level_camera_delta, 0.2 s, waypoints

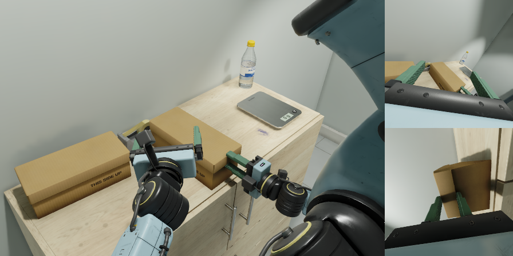R 130 685 733, -70 2 71, 1 100 -1, 35. L -40 453 561, 0 11 99, 99 -15 1, 110. Camera 782, 1 61 79, 100 -2 0

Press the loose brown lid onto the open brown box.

R500505500500500501492 L500500500
